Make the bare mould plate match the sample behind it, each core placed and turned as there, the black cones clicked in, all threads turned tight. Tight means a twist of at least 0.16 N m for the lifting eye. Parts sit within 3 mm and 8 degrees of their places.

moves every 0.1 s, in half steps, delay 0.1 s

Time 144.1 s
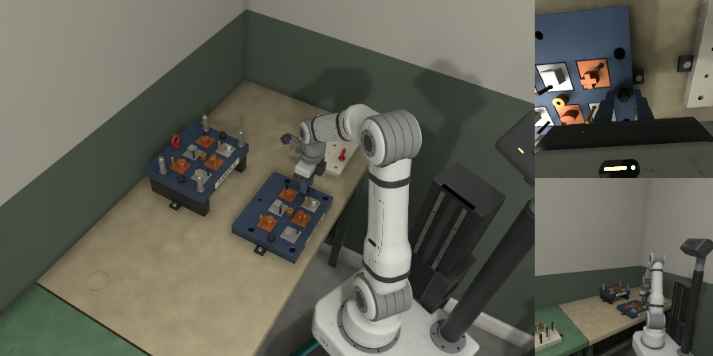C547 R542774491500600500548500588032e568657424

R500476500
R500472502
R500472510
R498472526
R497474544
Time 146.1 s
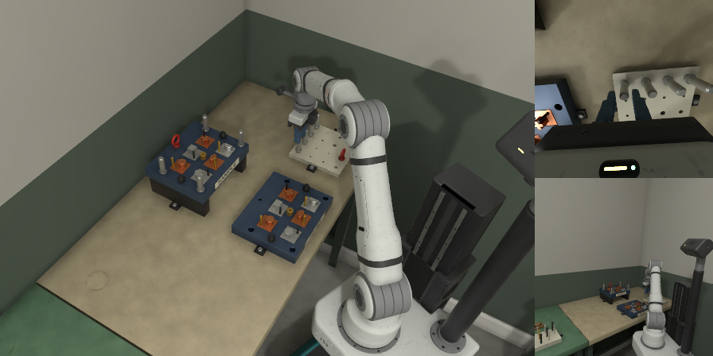C547 R538768537500600500548500588027e562675454

R500518500
R500510500
hold
R500502500
hold
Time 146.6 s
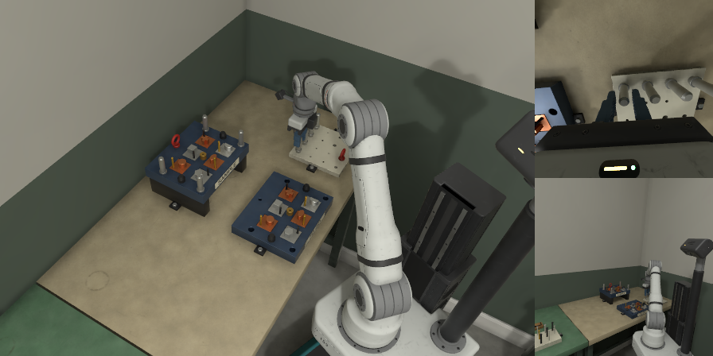C547 R538771537500600500548500588027e562676455

hold
R498500500500500500473
hold
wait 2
R500498500
R500492500
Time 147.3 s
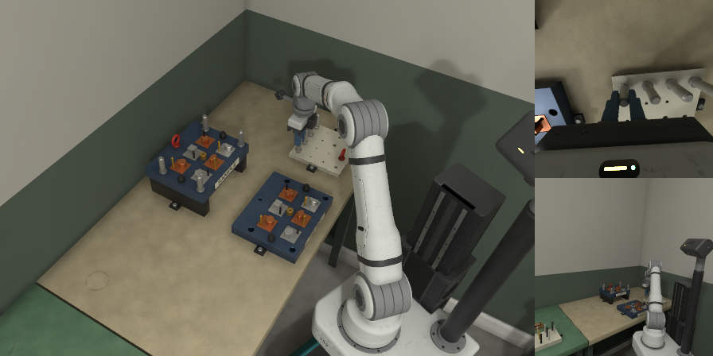C547 R538771537500600500548500588015e562676455

R500484500
R500478498
R500474498
R498472491
R494470482500498500500
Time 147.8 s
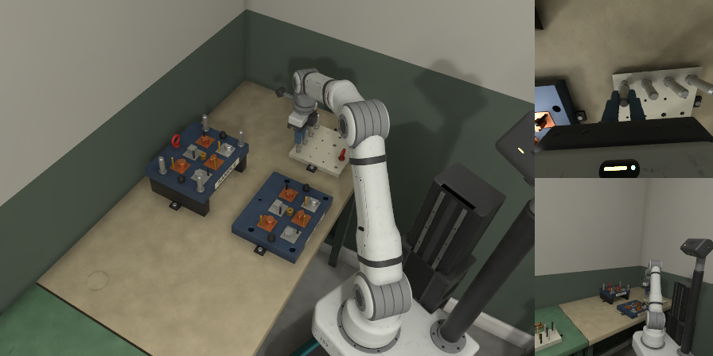C547 R538768537500600500548500588015e562675454

R485472466500496500500
R476474448500496500500
R469474426500494500500
R462474410498492500500
R460474401498490500500
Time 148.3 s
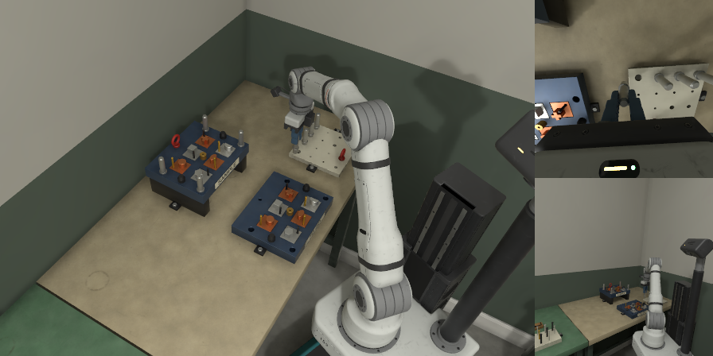C547 R534761527500600500545500589015e562668445

R458476401498492500500
R458476401500492500500
R458476401500492500500
R460476401500490500500
R460478401498490500500
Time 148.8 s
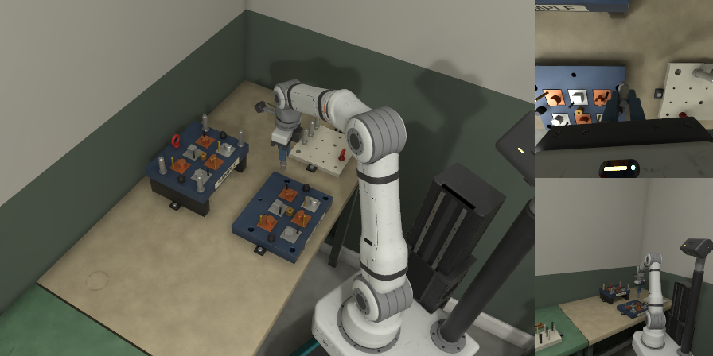C547 R523755502501600500539499592015e563659427

R458478401498492500500
R458480403498492502500
R460482401500492502500
R460486401500492500500
R458490401498492500500
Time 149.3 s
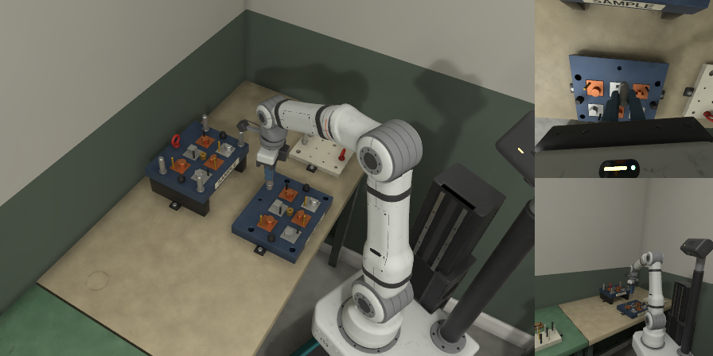C547 R513750477501600500531500595015e566654411

R459496405498490500500
R464504419498492500500
R471512434500494500500
R481524455
R487536473500498502500
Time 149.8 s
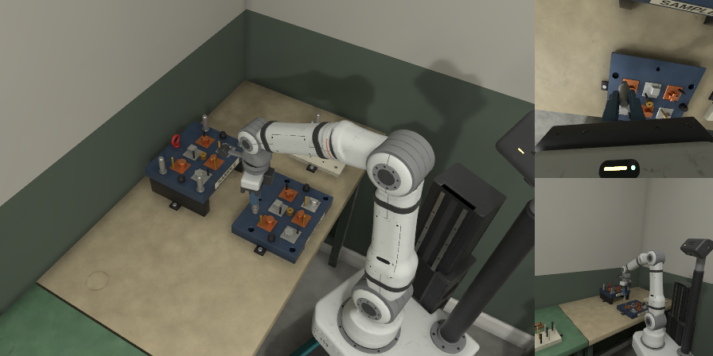C547 R504750456502600500525499597015e569653403

R495544487
R497544497
R500534500
R500522500
R500510500
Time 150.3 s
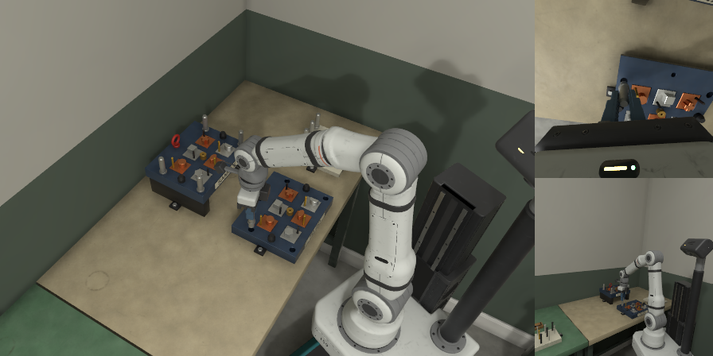C547 R502760452501600500524500597015e565653404

hold
hold
hold
R500506500
R500514500
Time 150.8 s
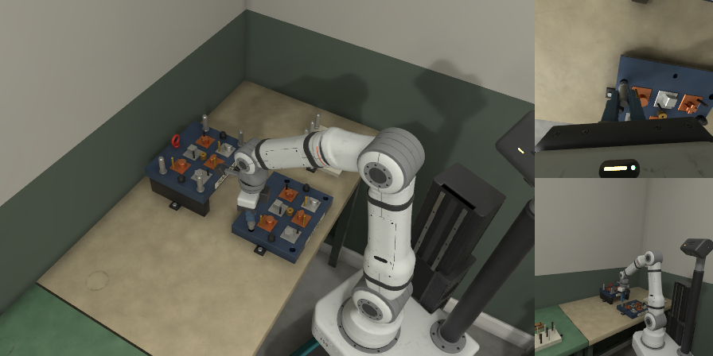C547 R502762452501600500524500597015e565654405

R500522500
R500522500
R500520500
R500516500
R500512500
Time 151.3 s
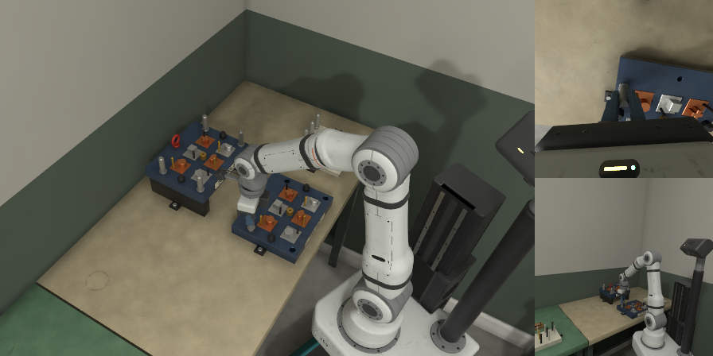C547 R502767452501600500524500597015e563654406

R500510500
hold
hold
hold
R500500500500498500512
hold
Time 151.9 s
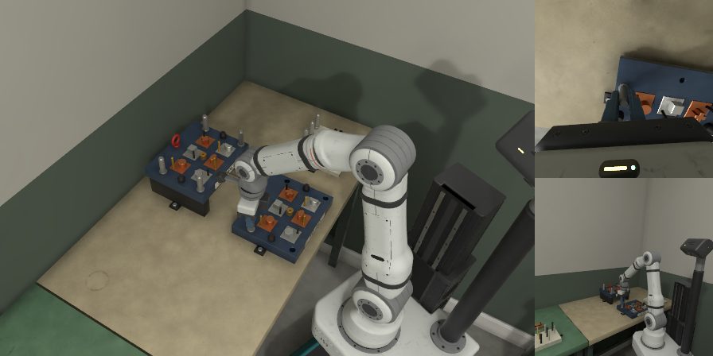C547 R502769452501600500524500597015e561654407

hold
hold
R500492500
R500480500
R500466500
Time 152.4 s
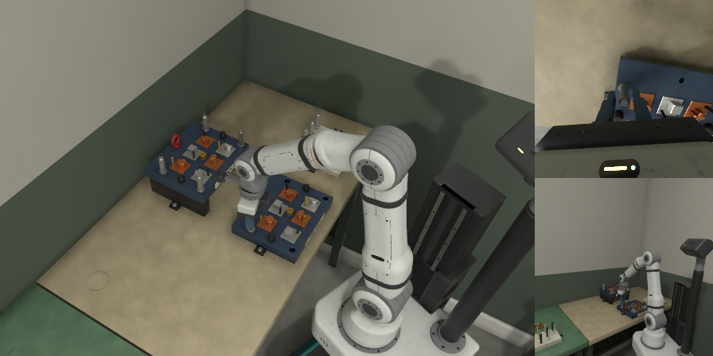C547 R502768452501600500523500597027e562654407

R500460500
R502460502
R504468511500502500500
R511478527
R519484543498504500500
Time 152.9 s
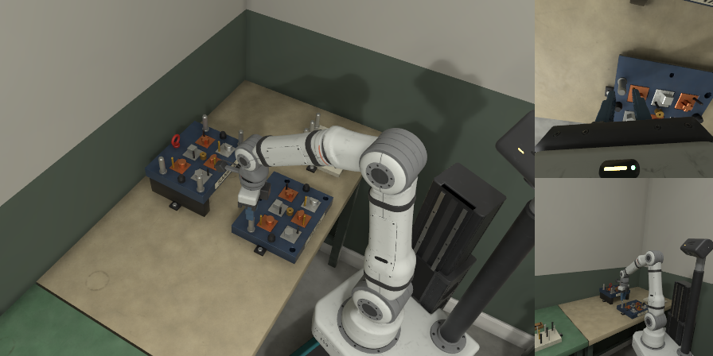C547 R503759453501600500524500597027e566653404

R527490563500506500500
R535494583500508500500
R541496595500508498500
R544498600500508498500
R544500600502506500500
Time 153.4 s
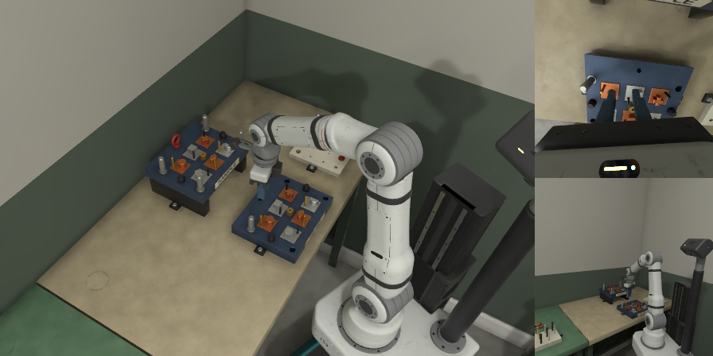C547 R511757472501600499529501596027e565654410

R544502600502508500500
R542502599500508500500
R542502599500508498500
R542504599502508498500
R542504597502508498500
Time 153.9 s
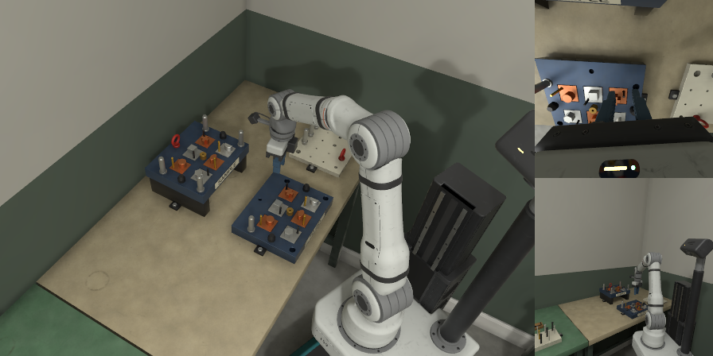C547 R522757497501600499536501593027e563658423

R542504597500508500500
R542506599500508500500
R542506599502508500500
R542506597502506500500
R542506597500508500500
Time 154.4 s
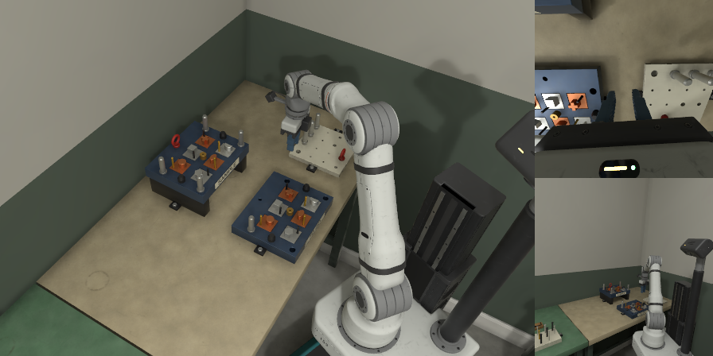C547 R532759522500600499542501591027e562665440

R542510599500508498500
R538512590502508498500
R533512575502506500500
R525512555
R515518536500502500500
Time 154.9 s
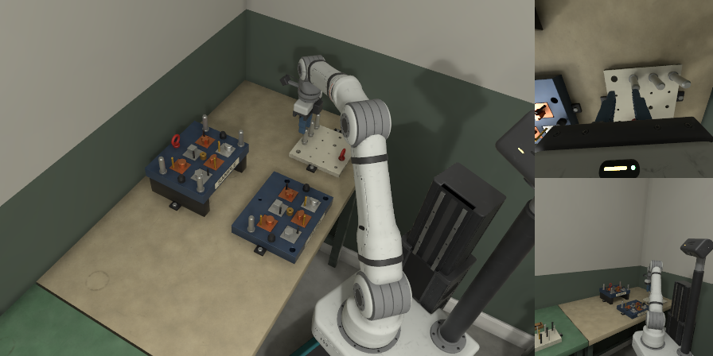C547 R541761542501600499547501588027e564676456

R508522518
R503528507
R500532500
R498532500
R498526500
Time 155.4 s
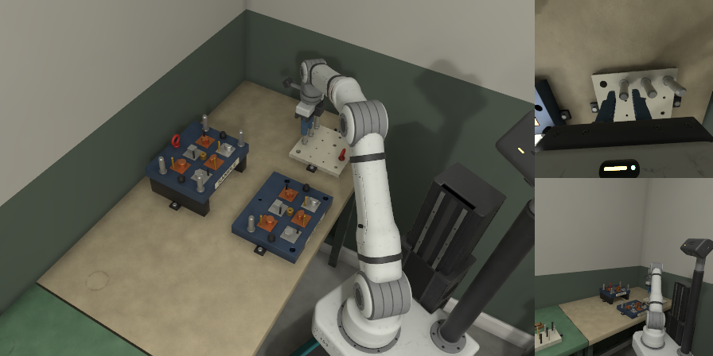C547 R544768547501600499548501588027e564681462

R500518500
R500510500
R500504500
hold
hold
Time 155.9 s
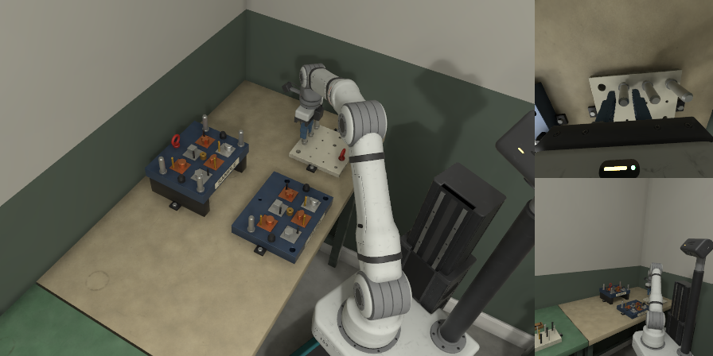C547 R544771547501600499548501588027e564682463

hold
R500498500500500500473
hold
hold
hold
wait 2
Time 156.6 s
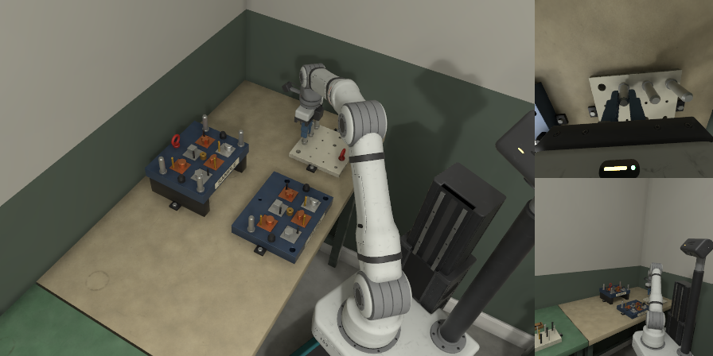C547 R544771547501600499548501588015e564682463

R500496500
R500490500
R500482500
R500476498
R499472494
R497470485
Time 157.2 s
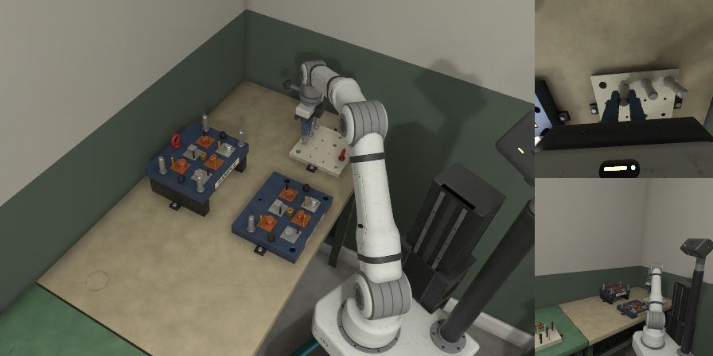C547 R544768547501600499548501588015e564681462

R496470471
R494472450
R491470427
R488470403
R487472389
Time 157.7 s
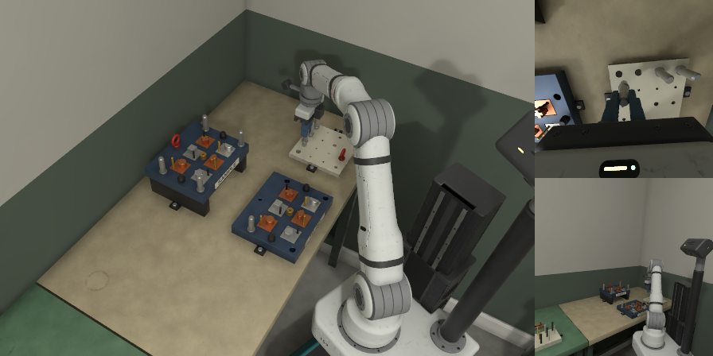C547 R542761535501600499548500588015e565673453

R488472383
R488472383
R488472385
R486476384
R488476385
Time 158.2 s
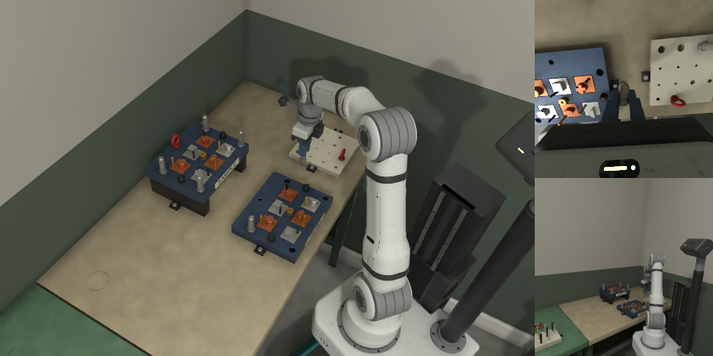C547 R539754506501600500548500588015e568659429

R486478384
R488480385
R486484384
R486488384
R486494384
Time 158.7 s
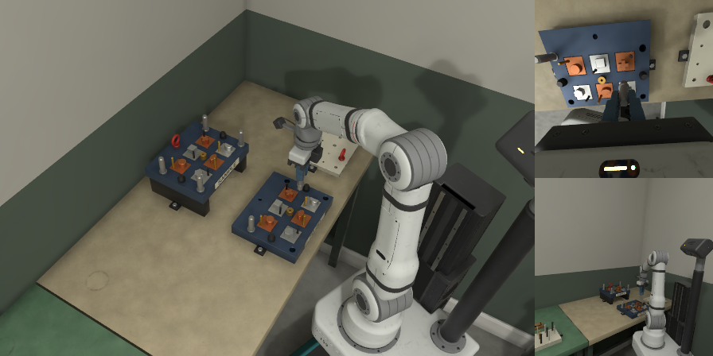C547 R536750477501600500548500588015e574652405

R488500387
R488506387
R486516384
R486524393
R488532412
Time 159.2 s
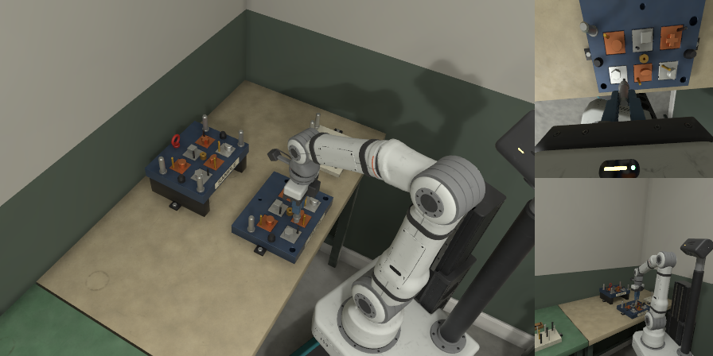C547 R533752448501600500548500588015e586652387

R491534437
R495538458
R497532477
R498524491
R498514500
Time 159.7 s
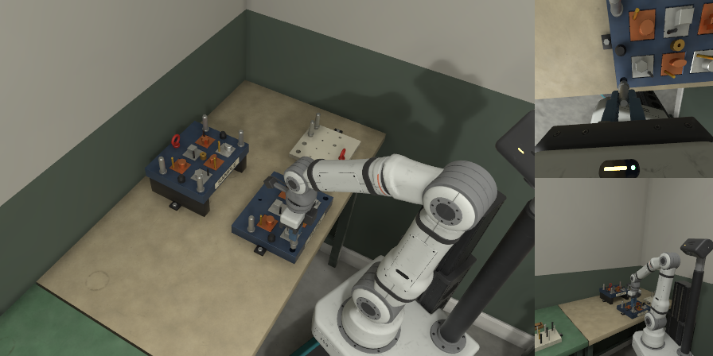C547 R531760436501600499548500588015e590652384

hold
hold
hold
R500506500
R500514500
R500522500
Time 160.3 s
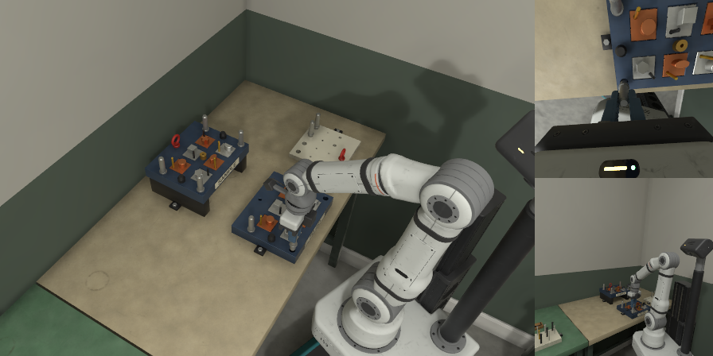C547 R531762436501600499548500588015e589652385

R500522500502500500500
R500520500
R500516500
R500514500
R500510500
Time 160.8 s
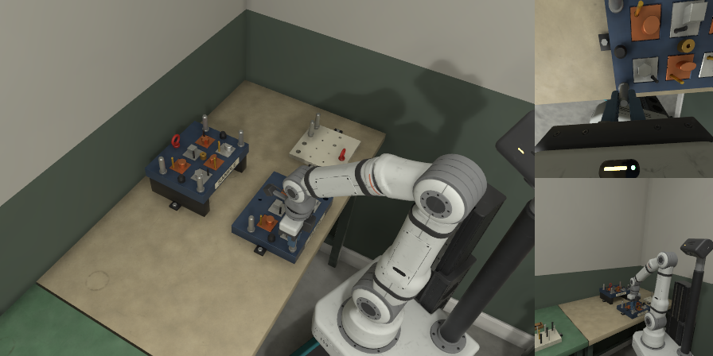C547 R531767436501600500548500588015e587652388

hold
hold
R500502500500500500512
hold
hold
hold
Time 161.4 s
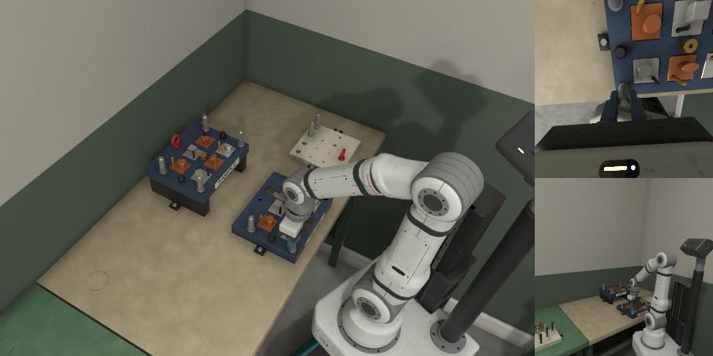C547 R531769436501600500548500588022e586652388

hold
hold
R500498500
R500486500
R500472500
R500462500
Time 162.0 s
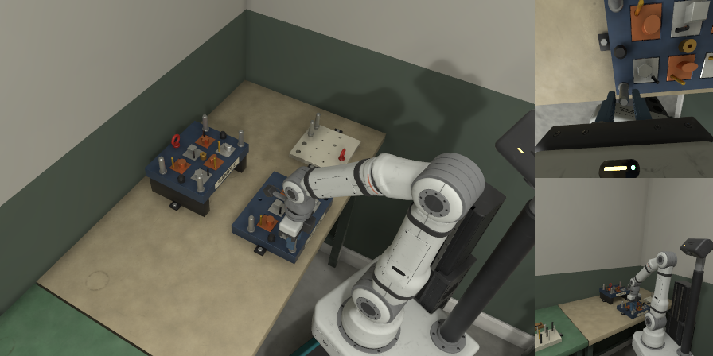C547 R531767436501600500548500588027e586652388

R500458500
R500462508
R502472521
R505482542
R509488561
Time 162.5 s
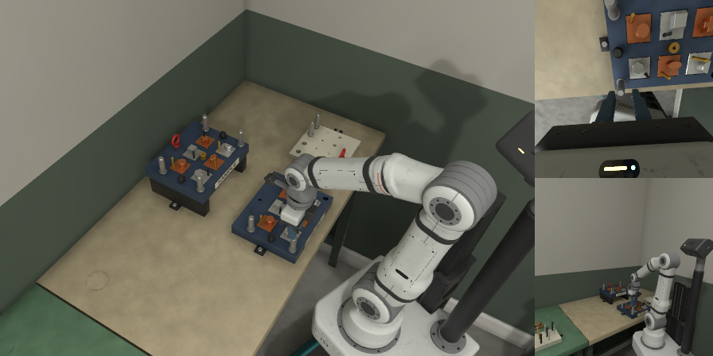C547 R531758439500600500548500588027e590652384

R512490585
R515494601
R517498612
R518500614
R516500616
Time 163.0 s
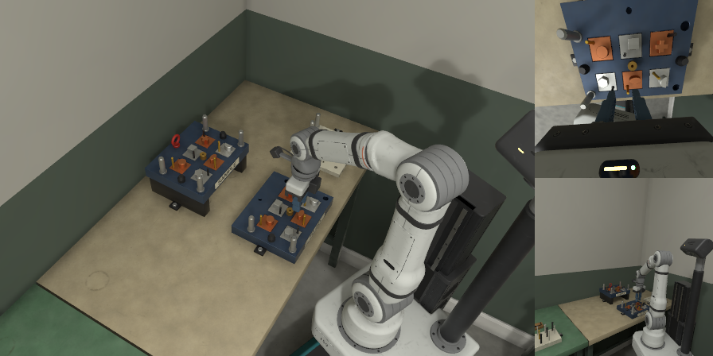C547 R535757462500600499548501588027e580652393

R516502616
R516502614
R516504614
R516504614
R516504614
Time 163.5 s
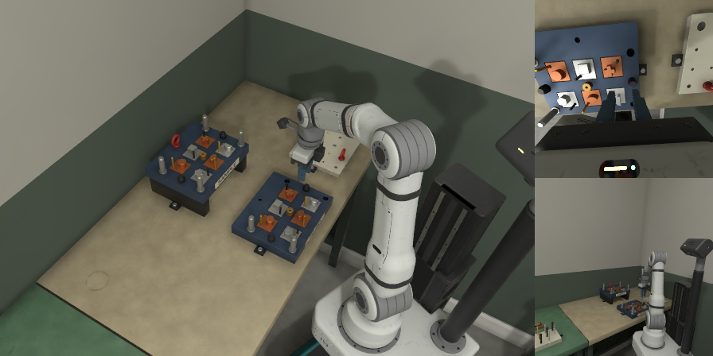C547 R539757490500600499548501588027e572654413

R516504614
R516504614
R516506614
R517506612
R517506612
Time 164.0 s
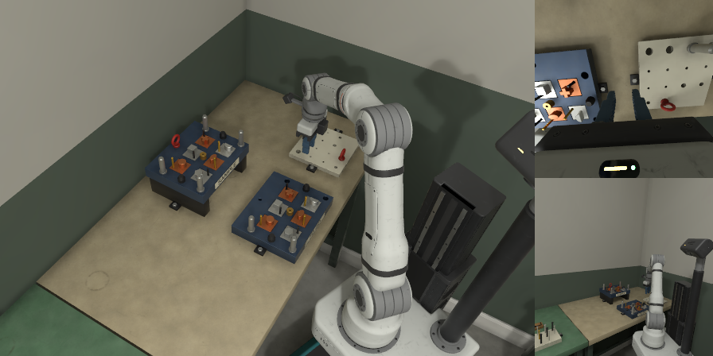C547 R544758519500600499548501588027e568662435

R516506614
R514508614
R515510610
R512510595
R512512576
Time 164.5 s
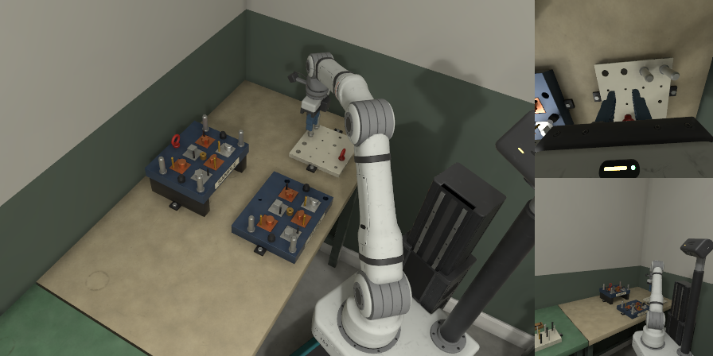C547 R548760547500600499548501588027e566677458

R507516551
R503520531
R501524515
R501528504
R500532500
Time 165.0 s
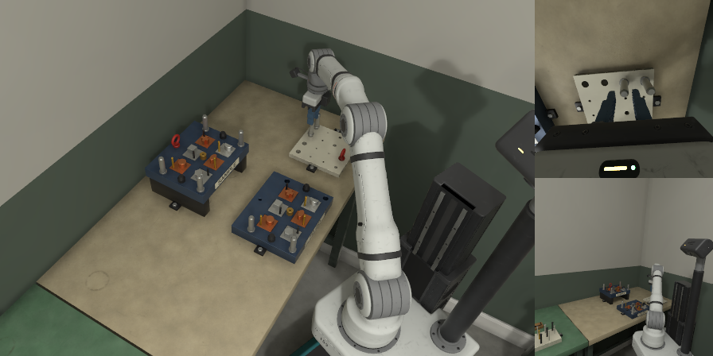C547 R549765557500600499548500588027e566687468

R500530500
R500524500
R500514500
R500506500
hold
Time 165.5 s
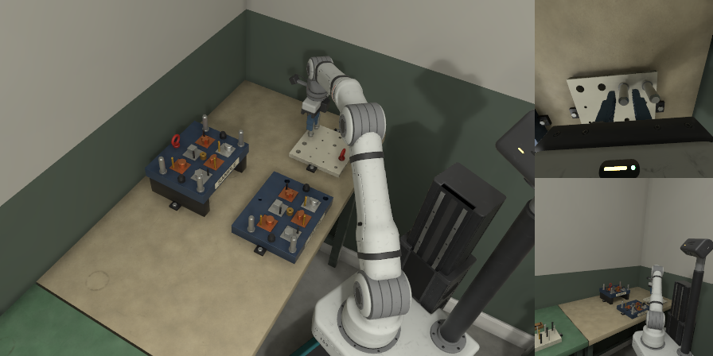C547 R549771557500600500548500588027e566688469

hold
hold
R498500498500502500473
hold
R500500500500500500500
hold
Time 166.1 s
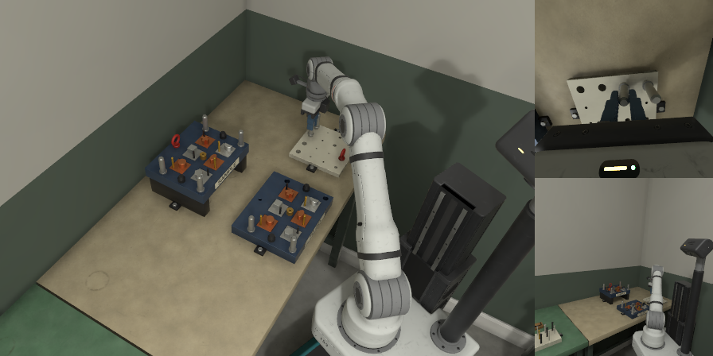C547 R549771557500600500549500587016e566688469

R500500500
hold
R500496500
R500488500
R500480500
R500474498
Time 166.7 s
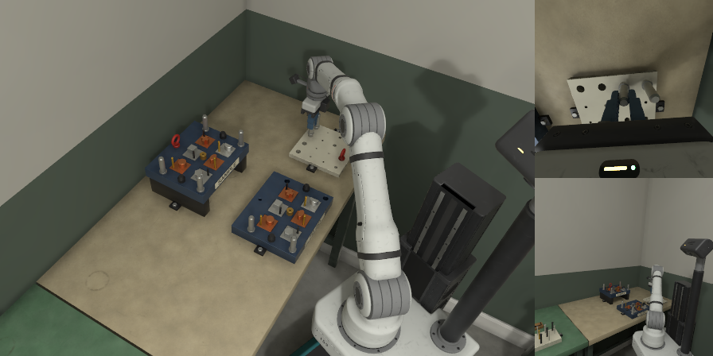C547 R549770557500600500548500588015e566688469

R497474495
R494474489
R489478473
R483482453
R476484433
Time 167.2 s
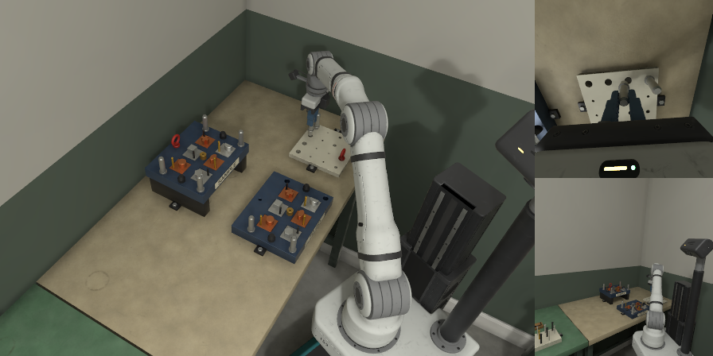C547 R548765554500600500548500588015e566685466

R468484413
R466486401
R463488396
R463490396
R463490396498500500500
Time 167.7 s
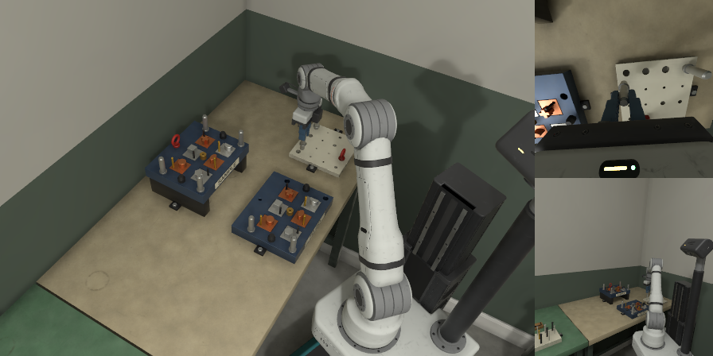C547 R540761531500600500548500588015e564671450

R463490396
R463494398
R467498407
R472500422
R480502442
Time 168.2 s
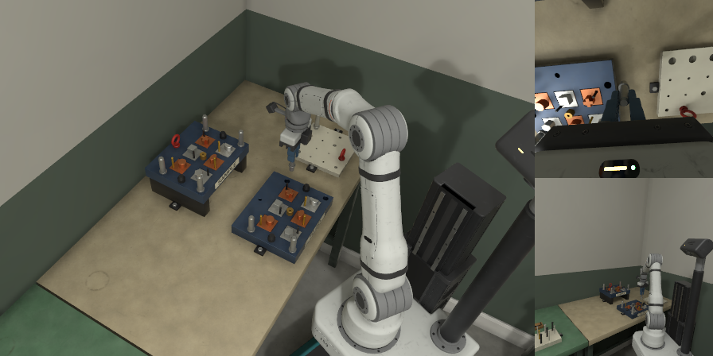C547 R531760506501600500548500588015e564661431

R486506462
R494508480
R497504493
hold
hold
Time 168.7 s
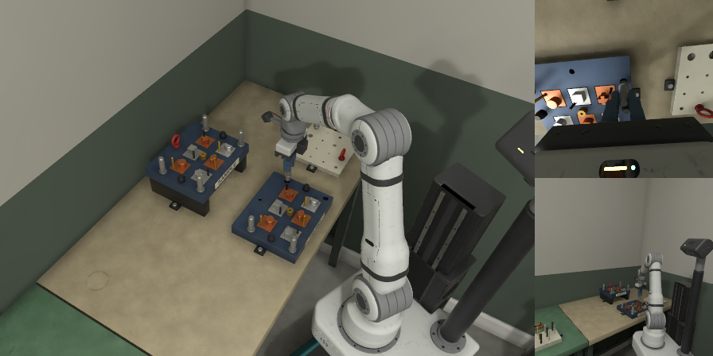C547 R528762499501600499548500588015e564659426

hold
R500508500
R500516498
R498522498
R498520500
R500520500
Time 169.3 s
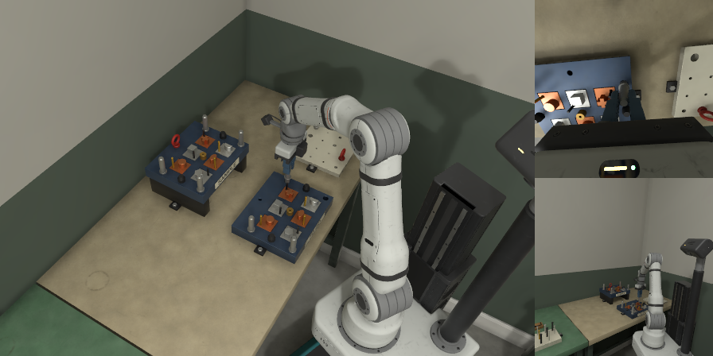C547 R528765499501600500548500588015e564659427

R500518500
R500514498
R500508500
hold
R500500500
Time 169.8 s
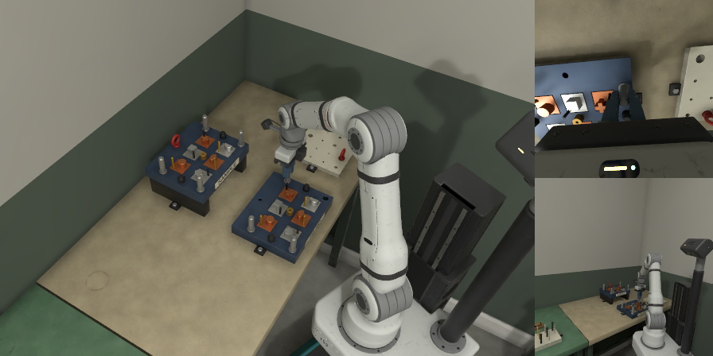C547 R528768499501600500548500588015e563660429

hold
hold
R500500500500500500512
hold
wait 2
R500494500
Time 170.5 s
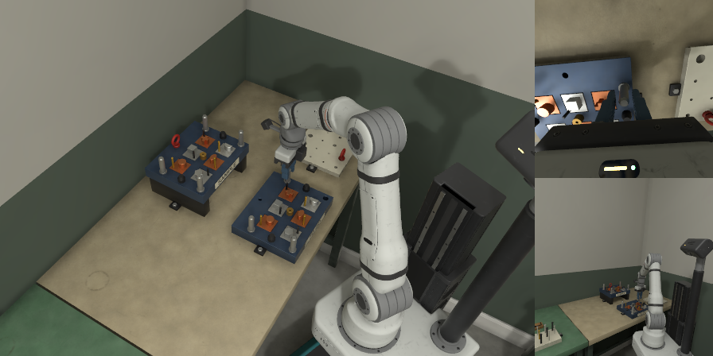C547 R528769499501600499548500588027e563660429

R500480500
R500466500
R500458500
R502462502
R504470511
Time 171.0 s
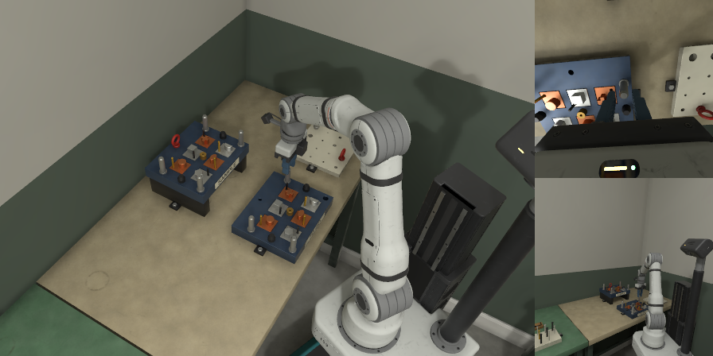C547 R528762499501600500548500588027e564659426

R511480527
R517488545
R524492567
R532496587
R538498598
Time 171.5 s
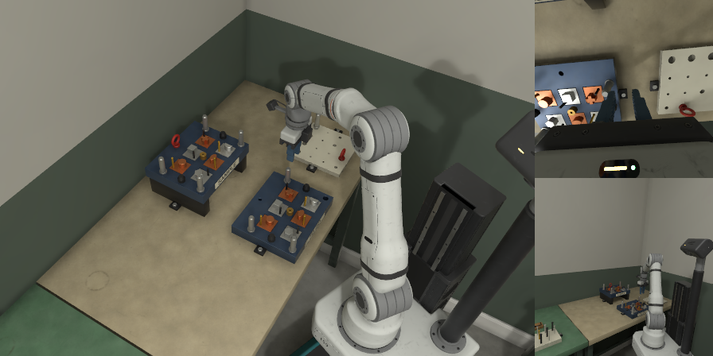C547 R532758510501600499548500588027e564660430

R541500603
R539502603
R539504603
R539506603
R541506603
